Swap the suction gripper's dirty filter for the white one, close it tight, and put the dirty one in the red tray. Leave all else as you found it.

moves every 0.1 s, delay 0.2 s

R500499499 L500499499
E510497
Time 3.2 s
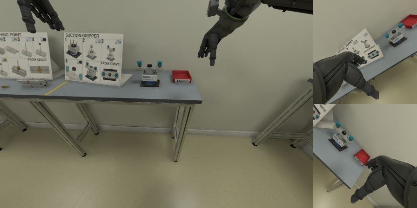C539 R546528350500600500494500600081t513490603i518589604m503590605r489590602l476588586e595501270 L428504336500600500506500400081t513510603i518411604m503410605r489410602l476412586e407495250 E497539

E534489
E568479
E600469
E621463
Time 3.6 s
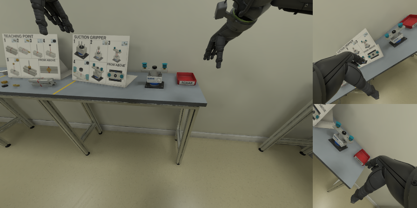C537 R560528344500600500505500600081t513490603i518589604m503590605r489590602l476588586e599502258 L441505344500600500494500400081t513510603i518411604m503410605r489410602l476412586e410496261 E503536

E627461
E615464
E588473
hold
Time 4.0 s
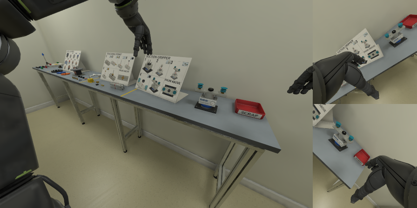C527 R609532299500600500554500584081t513490603i518589604m503590605r489590602l476588586e601505205 L506508357500600500446500416081t513510603i518411604m503410605r489410602l476412586e438499300 E533527

hold
hold
hold
hold
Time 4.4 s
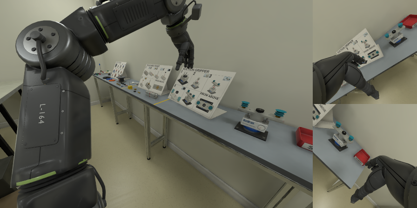C524 R620533279500600500568500573081t513490603i518589604m503590605r489590602l476588586e596507188 L529510354500600500432500427081t513510603i518411604m503410605r489410602l476412586e452501310 E543524

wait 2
R499500499 L499500499
hold
Re501498500 Le499498501
hold
R500500499e502494499 Le496494502
Re503492499 Le495492503
Re504490498 L499500499e494490504
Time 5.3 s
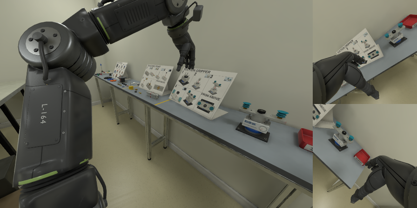C524 R620534278500600500568500573081t513490603i518589604m503590605r489590602l476588586e596507187 L529510354500600500432500427081t513510603i518411604m503410605r489410602l476412586e451501310 E543524

R499500499e504489498 Le493489504
Re504487498 Le493488504
Re504485498 Le492486504
Re505484498 L500500499e492485504
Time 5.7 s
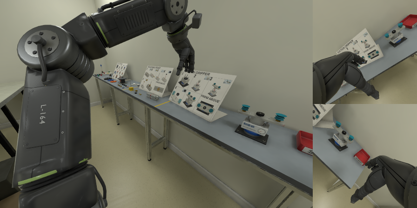C524 R620539278500600500568500573081t513490603i518589604m503590605r489590602l476588586e597508186 L529515354500600500432500427081t513510603i518411604m503410605r489410602l476412586e449502311 E543524

Re505483498 Le492483505
Re506482498 Le492482505
Re506480499 Le492481505
Re506480499 Le492480505
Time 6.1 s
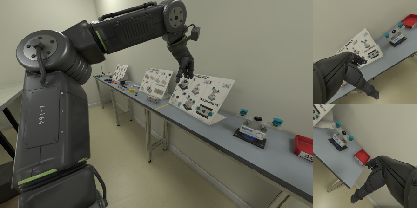C524 R620546278500600500568500573081t513490603i518589604m503590605r489590602l476588586e599509185 L529522354500600500432500427081t513510603i518411604m503410605r489410602l476412586e446503313 E543524

Re506479499 Le492480506
Re506478500 Le493480506
Re506478501 Le493480506
Re506478501 Le494479505
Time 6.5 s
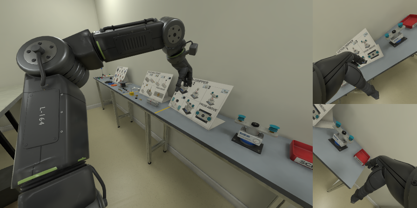C524 R620555278500600500568500573081t513490603i518589604m503590605r489590602l476588586e600511185 L529531354500600500432500427081t513510603i518411604m503410605r489410602l476412586e443505314 E543524

Re506478502 Le495479505
Re506478502 Le495479505
Re506478503 Le496479505
Re506479504 Le497479505
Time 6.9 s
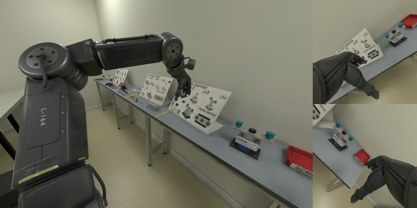C524 R620564278500600500568500573081t513490603i518589604m503590605r489590602l476588586e602513185 L529540354500600500432500427081t513510603i518411604m503410605r489410602l476412586e441508316 E543524

Re505479504 Le497479505
Re505479505 Le498480505
Re505480505 Le498480505
Re506480505 Le499480505
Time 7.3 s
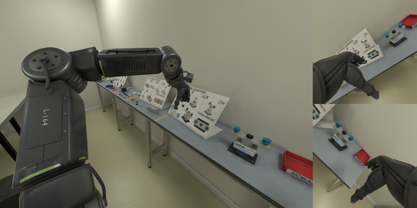C524 R620573278500600500568500573081t513490603i518589604m503590605r489590602l476588586e604515186 L529549354500600500432500427081t513510603i518411604m503410605r489410602l476412586e440510317 E543524

Re506480506 Le499479506
Re506479507 Le500478506
Re506479507 Le500478506
Re505482507 Le501480505
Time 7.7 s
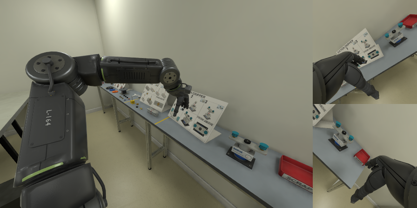C524 R620582278500600500568500573081t513490603i518589604m503590605r489590602l476588586e606517187 L529558354500600500432500427081t513510603i518411604m503410605r489410602l476412586e439512319 E543524

Re505485506 Le501483504
Re504488505 L499499499e501486503
Re503490505 Le501488503
R499498499e503492504 Le502490503
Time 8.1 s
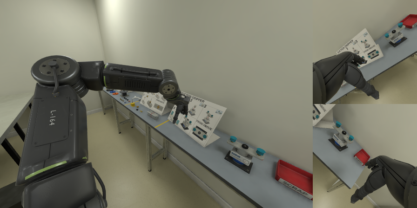C524 R620590278500600500568500573081t513490603i518589604m503590605r489590602l476588586e607520189 L529566354500600500432500427081t513510603i518411604m503410605r489410602l476412586e439514321 E543524

Re502494503 L499498499
hold
Re501497502 Le501496501
hold
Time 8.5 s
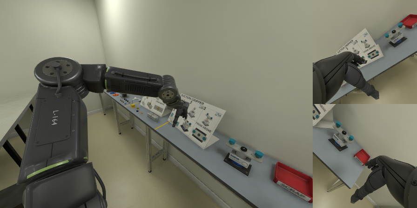C524 R620594278500600500568500573081t513490603i518589604m503590605r489590602l476588586e608521190 L529570354500600500432500427081t513510603i518411604m503410605r489410602l476412586e439515321 E543524

hold
hold
hold
hold
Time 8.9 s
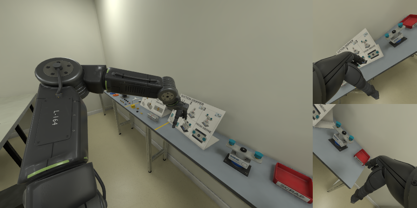C524 R620594278500600500568500573081t513490603i518589604m503590605r489590602l476588586e608522190 L529571354500600500432500427081t513510603i518411604m503410605r489410602l476412586e439516321 E543524

L495498503501499500500
L484495511502498500500
L470493521503495499500e478508495
L454493531504493499500e466514492
L440496536503492498500e458522490
L431503538502492498500e452533490
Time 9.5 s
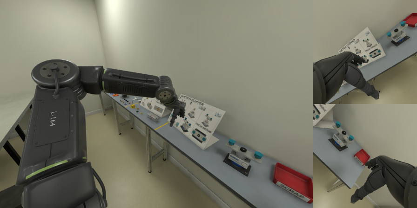C524 R620595278500600500568500573081t513490603i518589604m503590605r489590602l476588586e608522190 L523570359500600502434502425081t513510603i518411604m503410605r489410602l476412586e432518320 E543524

L430514536501494498500e452544491
L436526530499497499500
L450538522497502499500e466562500
L469547512496507500500e478565506
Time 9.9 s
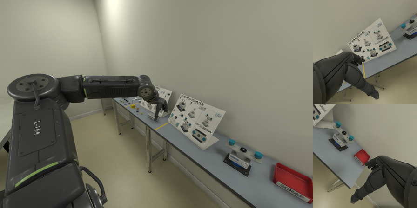C524 R620594278500600500568500573081t513490603i518589604m503590605r489590602l476588586e608522190 L502571371503600504440505420081t513510603i518411604m503410605r489410602l476412586e417532317 E543524

L491551504496512500500e491564512
L511550497497516501500e504561519
L527545491498520502500e515557522
Re500500501 L537536488500521503500e522549524
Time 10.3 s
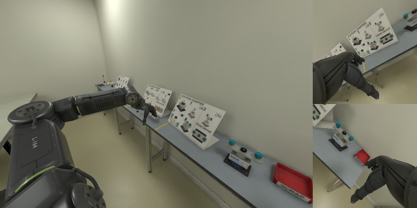C524 R620594278500600500568500573081t513490603i518589604m503590605r489590602l476588586e608522190 L492586376505600499434503425081t513510603i518411604m503410605r489410602l476412586e412552319 E543524

L539527487501520503500e525539522
L536518487502518503500e524526519
L528511489503514502500e519515514
L517505492502509501500
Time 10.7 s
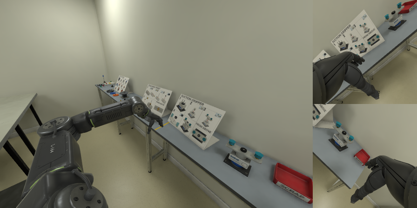C524 R620594278500600500568500573081t513490603i518589604m503590605r489590602l476588586e608522190 L503598373502600498419500441081t513510603i518411604m503410605r489410602l476412586e418566326 E543524

L508501496
hold
R500499499
hold
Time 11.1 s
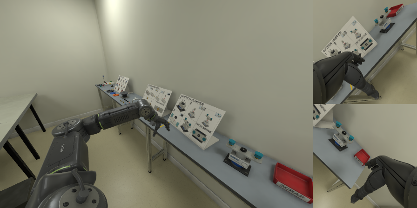C524 R620594278500600500568500573081t513490603i518589604m503590605r489590602l476588586e608522190 L509600371500600500413500450081t513510603i518411604m503410605r489410602l476412586e421568328 E543524

hold
hold
hold
L500499498
L499499497
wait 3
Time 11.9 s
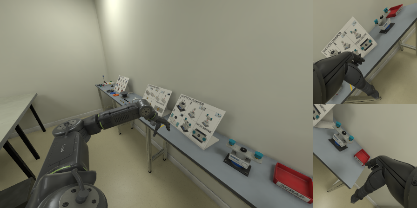C524 R620594278500600500568500573081t513490603i518589604m503590605r489590602l476588586e608522190 L509600371500600500413500450081t513510603i518411604m503410605r489410602l476412586e421567328 E543524

hold
L500499499
Rr500496501
Ri501500500m501500500r500476499l501487505
Ri502500500r501449481l504461502
Rm502500500r502450459l506447481
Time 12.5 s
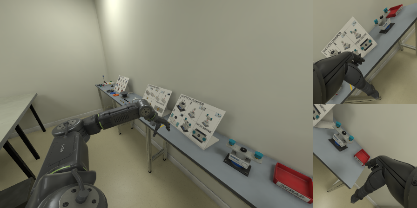C524 R620594278500600500568500573081t513490603i518589604m503590605r489582603l477585587e608522190 L509600370500600500413500450081t513510603i518411604m503410605r489410602l476412586e421567328 E543524

Rr503471456l505460461
Rr502493472l503483465
hold
Rl500502495
